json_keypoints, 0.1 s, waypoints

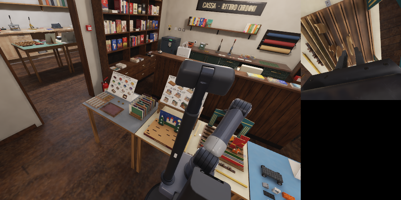R 618 -158 162, 0 0 -100, 100 -4 0, 24. Base. Camera -453 137 972, 73 36 -58, 49 -87 9
{"arm": {"points": [617.9, -158.7, 282.1, 595.4, -157.7, 162.2, 639.6, -159.3, 162.0]}, "base": [0.0, 0.0, 0.000]}

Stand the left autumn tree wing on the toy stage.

{"arm": {"points": [618.0, -157.7, 262.1, 595.4, -157.6, 142.2, 639.6, -159.4, 142.0]}, "base": [-0.3, 0.2, 0.000]}
